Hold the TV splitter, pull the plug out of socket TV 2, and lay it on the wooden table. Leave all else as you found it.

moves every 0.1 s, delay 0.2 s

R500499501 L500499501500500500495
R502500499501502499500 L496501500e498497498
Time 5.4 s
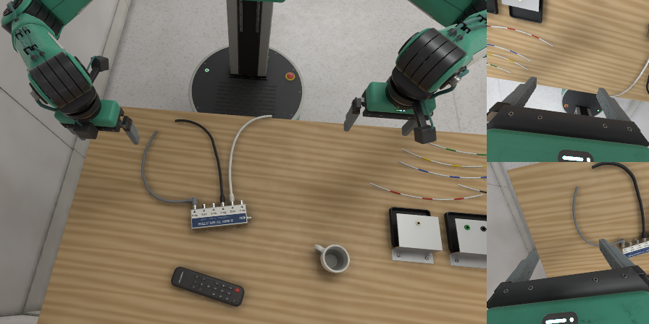C568 R428665332500600500600500491110e377648401 L572650332500600500400500509110e634635389

R506501495502505498491e506496494 L489503498500499500484e495492495
R514505489505510495500e511491489 L476508493500498500500e489487490
R523508482509516491492e518488483 L463514489500498500484e482481484
R528510477511520489500e523488480 L455518486500497500500e476479481
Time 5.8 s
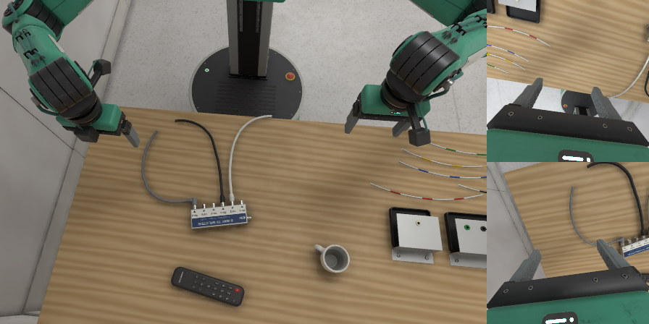C568 R431666330504600504599497483101e380646398 L567652330500600500400500507089e632631387

R530510475511521488493e525487480 L453518485499497500485e471484480
R530510476511521488500e527493481 L454518486499497500500e466496478
R530511476511521489493e530502482 L454519487500496500484e462505476
R530512476511521489500 L453521487500496500500e459508477
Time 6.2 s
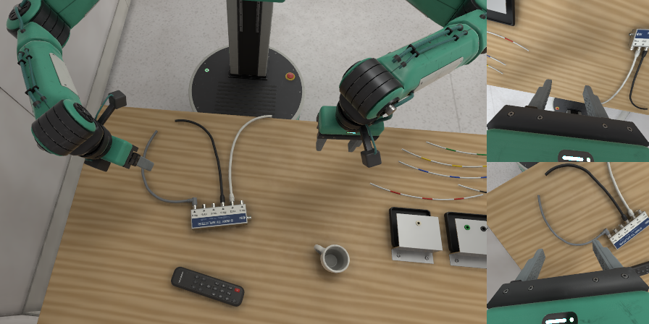C568 R444671319524596517587487453087e390641390 L547660324500600500400500503058e620625379

R531513477511521489488 L454522486499497500485e461509481
R531513478511521488500 L454522487499497501500e459510482
R531515478511521488500 L455522488499497500490e456511483
R531516479510521489500 L455523488499497500500e456510486
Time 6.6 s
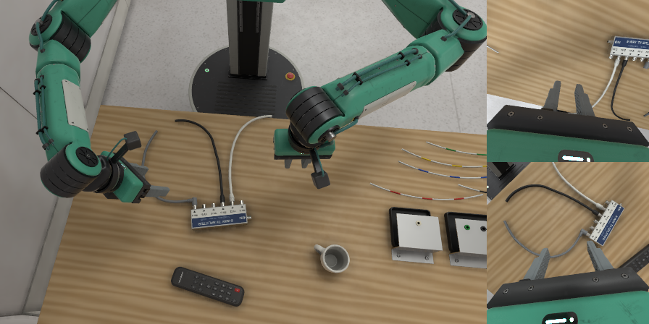C568 R457677308546586522565485426068e403645384 L527670317500600500400500497027e603628370

R531518481510521489500 L457526488499497500500
R530520483511521489500 L458527488499497501500
R529521485511521489500 L460529490500497501500
R525520489509518490500 L467528492500497500500
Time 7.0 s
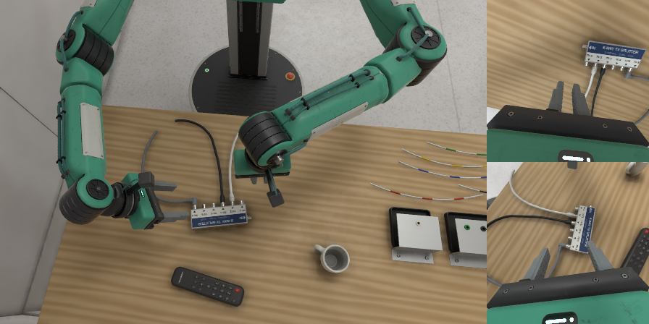C568 R470685299565573518536490407068e414651380 L508681312500600500400500493017e584633365

R519518494507515492500 L475525495499498500500
R513513498505511495500 L484518497
R508508501503507497500 L491512499499499500500
R505503502502504498500 L496506500
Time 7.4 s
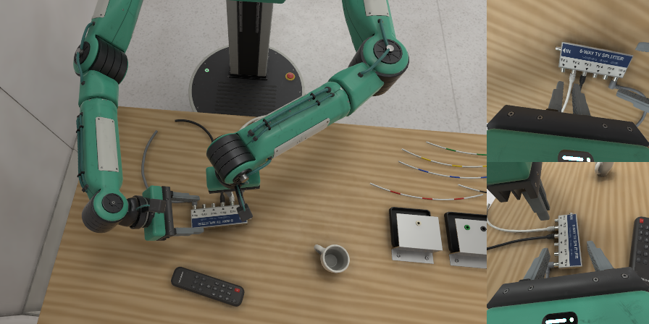C568 R478693295577563510514499401068e418659381 L496693309501600500401501490017e572639364

hold
hold
hold
R500499501
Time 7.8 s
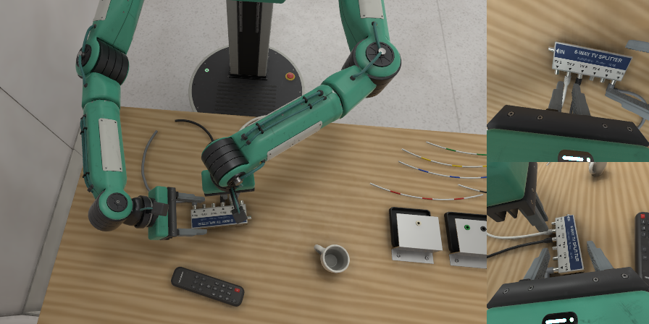C568 R479695295578562508510501401068e417661382 L495694308501600500401501489017e570640364

hold
L501498502
hold
L501498502
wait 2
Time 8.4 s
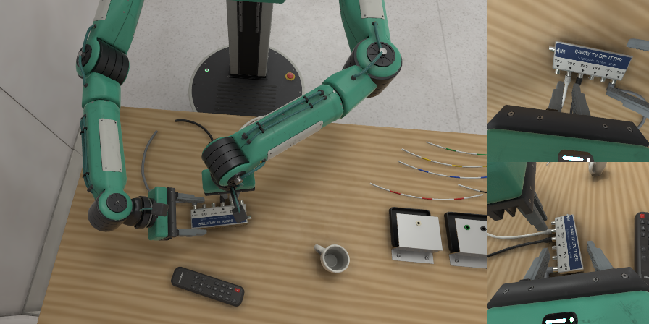C568 R479695295578562508510500401068e417661382 L495694309501600500401501489017e571640364

R506500502499500500496 L501501501
R513503503 L501503501
R519506504 L501505502500500501500
R521509505 L501507502e498503500
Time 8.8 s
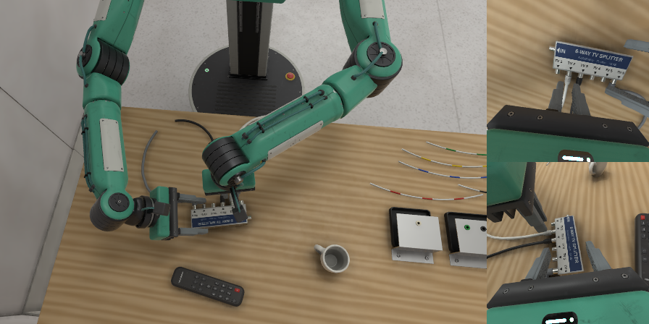C568 R482695295578562508510500401064e418662382 L496695309501600500401501489017e571640364

R517511505 L501506502e497503500
R511511504 L501504501500499500500e497501500
R506508503 L500505501
R502504501500500500460 L500506501
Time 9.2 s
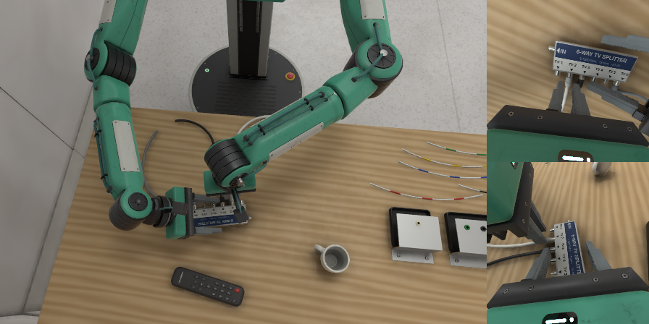C568 R489700296578562508510500401064e421664382 L496698309500600500401500488017e571641364

R500501501500500500460 L500507502
R500500502500500500460 L501507501
R500499502500500500490 L501506501
R500499502500500500490 L500506501
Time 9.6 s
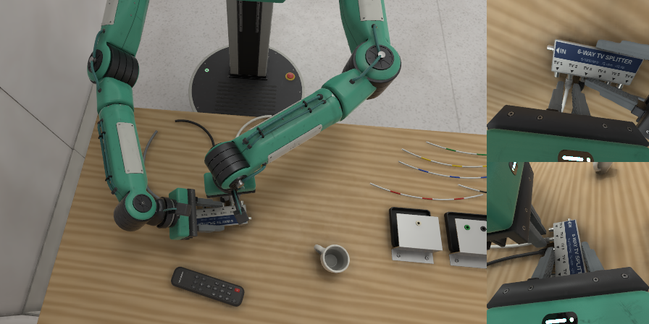C568 R489702296578562508510500401049e422665382 L496701309500600500401500488017e571642364

R500499502499500500490 L500504501
L500503501
R500500501500500500500
hold
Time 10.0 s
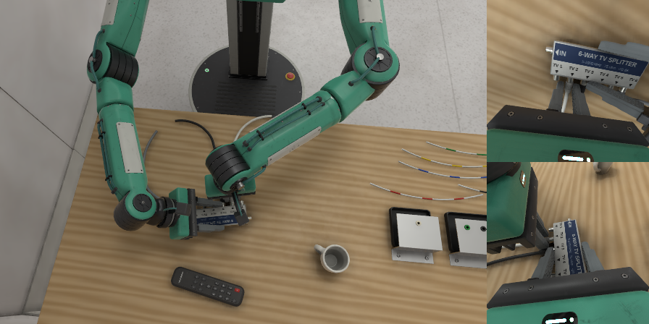C568 R489702296578562508510499401049e422665382 L496703309500600500401500488016e571644364

hold
L500499501500500500484
hold
hold
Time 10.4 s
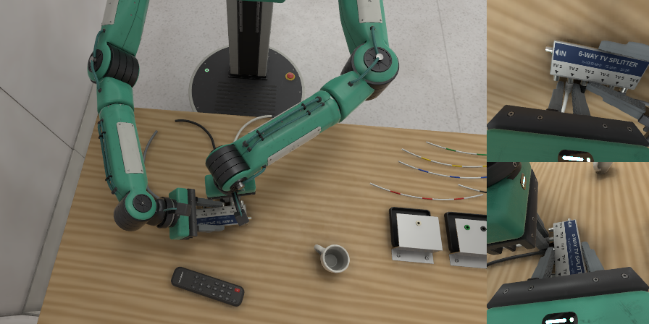C568 R489702296578562508510500401049e422665382 L496703309500600500401500488015e571644364

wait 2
L500499502
L500499504500498500500
L499499506500497500500
R500499501 L499499507501497500500
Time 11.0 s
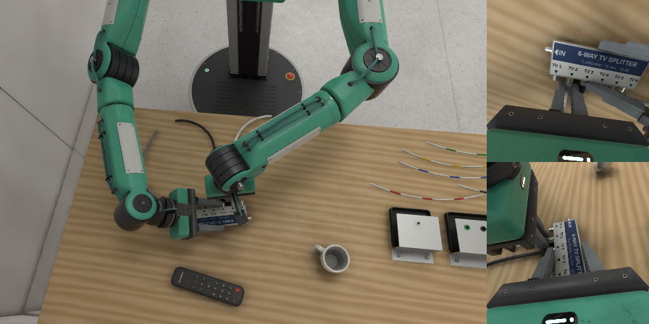C568 R490702296578561508511500401049e423665382 L496703309500600500401500488012e571644364

L499499508501498500500
L499499510501498500500
L499499512
L499500513
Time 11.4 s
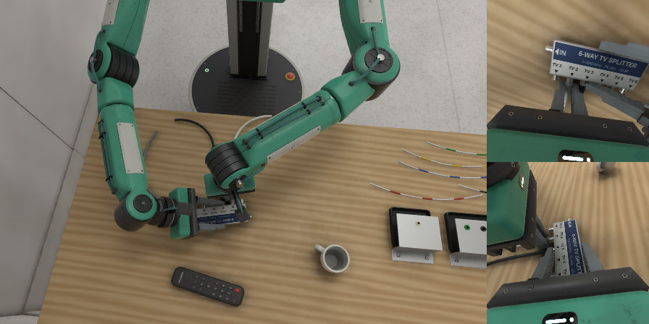C568 R490702297578561510513500401049e423665382 L495703310500600499401500484012e572644364

L499500513
L499499510
L499498508
L500499506
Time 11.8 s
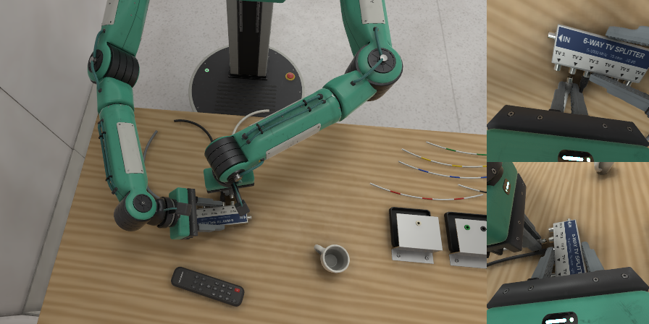C568 R490702296578561508511500401049e422665382 L495704314500600500402500483012e574645365

L500499503
hold
hold
hold
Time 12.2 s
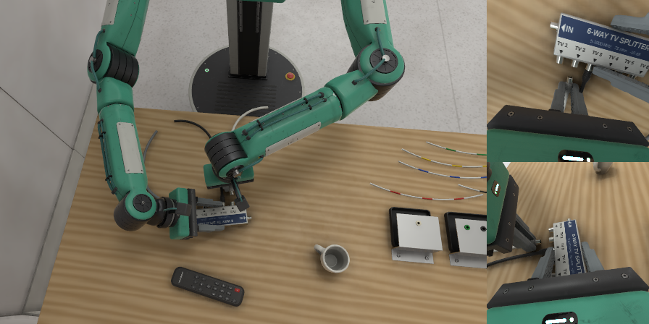C568 R490702296578561508510500401049e422665382 L495704316500600500402500483012e574645365

L507497501500502500500
L515496501500504500500
L524496499500506501500
L529496497500508500500
L531498491500509500500e520496503
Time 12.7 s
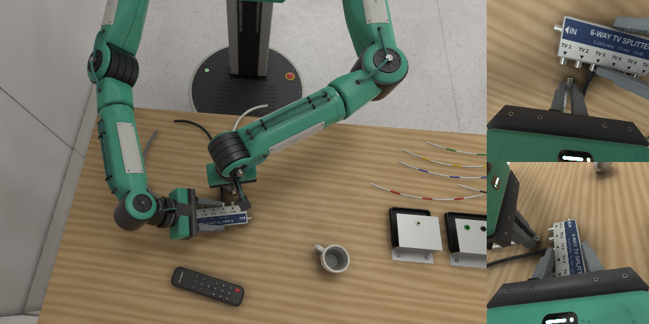C568 R489702296578561508510500401049e422665382 L499703316500600500401500487012e580644365

L528500486500509500500
L521503484500507500500
L514505485500506499500
L508504488500504499500
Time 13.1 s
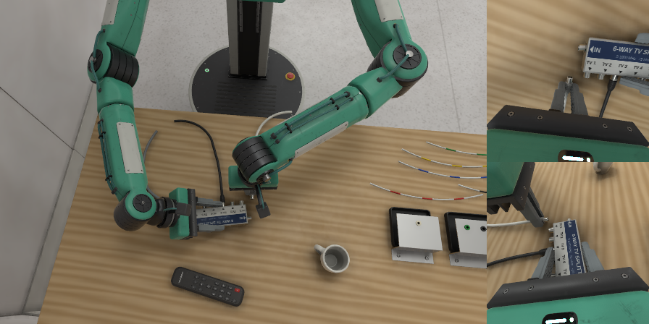C568 R489702296578561508510500401049e422665382 L511702311499600500400499500012e587643366

L503502492500503500500
L501501497
R500499501500500500519 L500500500500501500513
hold
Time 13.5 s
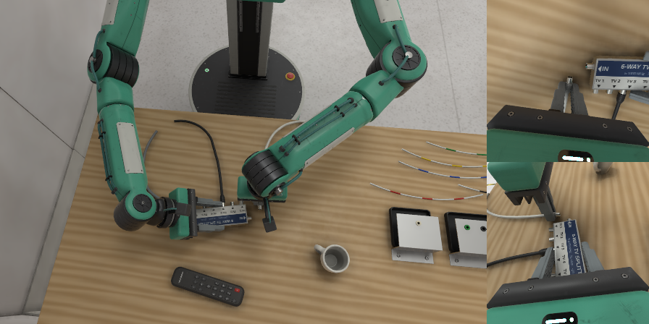C568 R489702296578561508510500401049e422665382 L514704306500600501400500505012e586644366

R500499502
R500499502
R499498502 L500498501
R498492501 L501492501
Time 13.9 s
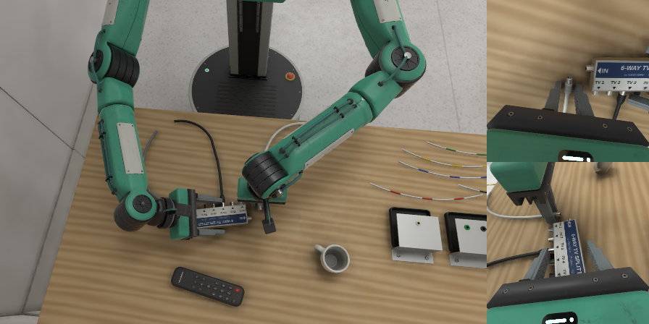C568 R490702296578561508511500401068e422665382 L514705306500600501400500506025e585644366

R494485501 L502484501
R486474500 L505469502
R479464499 L508458502
R473461499e488477496 L514453503e511477500
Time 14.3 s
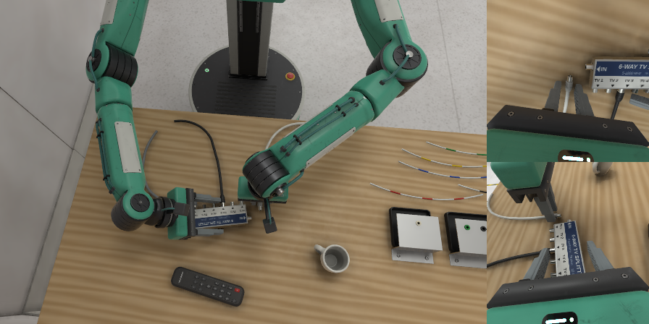C568 R487698296578561508510500401068e420663382 L515700306500600501400500506025e587641366

R470465499 L519457504500499500500e514477502
R474472498 L518466503
R482481499 L515477502500500500500
R491490500 L509487502
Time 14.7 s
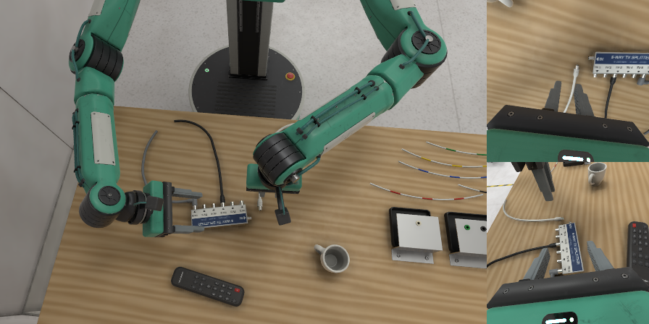C568 R476682295579561508510500401068e413655382 L521681307500600500400500505025e593632367

hold
R500499502
hold
hold
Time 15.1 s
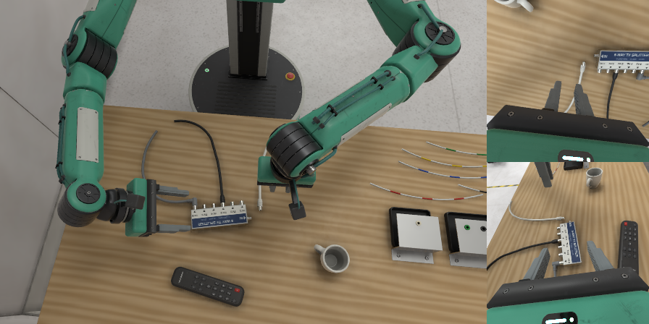C568 R472679294579561508510500401068e413654381 L524677307500600500400500505025e595631367

hold
hold
R501498503 L499500501
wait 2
R500499502
R500499502
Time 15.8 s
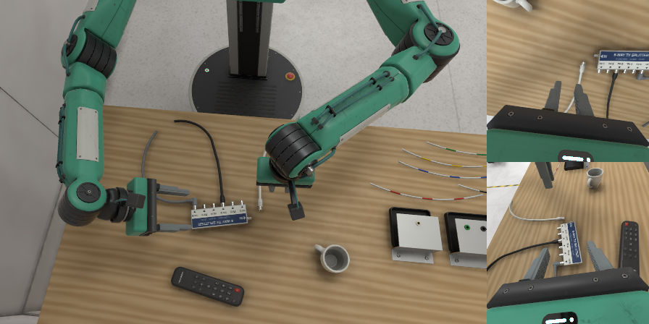C568 R472679295578561508510500401068e412654382 L524677307500600500400500505025e595631367

hold
hold
hold
hold
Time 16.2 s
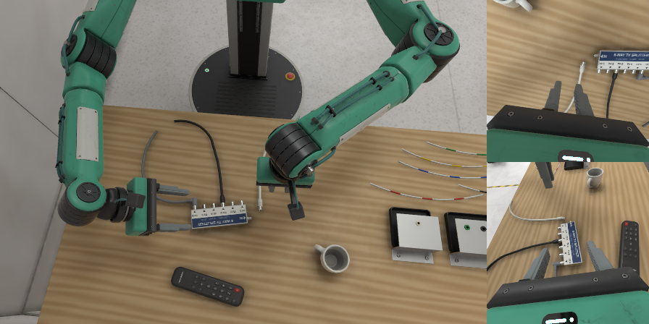C568 R472679295579561508510500401068e412654382 L524677307500600500400500505025e595631367

hold
hold
hold
hold
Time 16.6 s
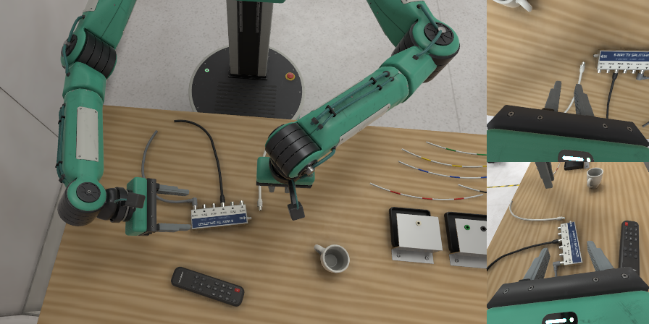C568 R472679295579561508510500401068e412654382 L524677307500600500400500505025e595631367

done
